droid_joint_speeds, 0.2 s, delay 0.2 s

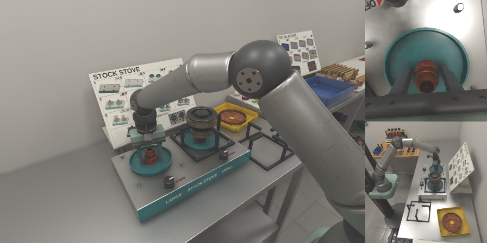R joints -28 39 -9 82 7 60 33, 590 227 94, -1 0 -100, 26 97 0, 57. Torso joints 495. Camera 63 417 569, 73 -46 -51, -54 -84 -2

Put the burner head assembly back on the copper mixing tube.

[0.00, -0.10, -0.01, -0.10, -0.02, 0.20, 0.01, 0.49, 0.000]
